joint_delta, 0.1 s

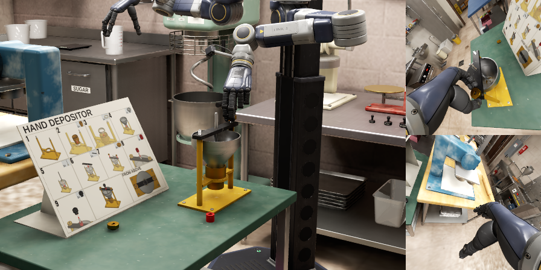R joints 61 96 -62 108 77 -90 45, 483 -238 1197, 0 0 -100, 100 0 0, 96, tips 15 -12 123, 21 106 124, 4 106 125, -13 107 122, -28 104 102. L joints 85 89 -102 128 45 -84 98, 377 362 1012, 1 -2 -100, -66 -75 1, 31, tips 15 -23 124, 23 -69 125, 6 -70 125, -10 -42 58, -22 -40 54. Torso joints 643. Base. Camera 1233 1873 1419, -44 -86 -26, -89 45 0

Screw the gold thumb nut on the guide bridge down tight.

R501502502500503499500500t500500500 L369496516439579309759501t500500500i500499500m500499500r500502504l501502503 T499 B500500500
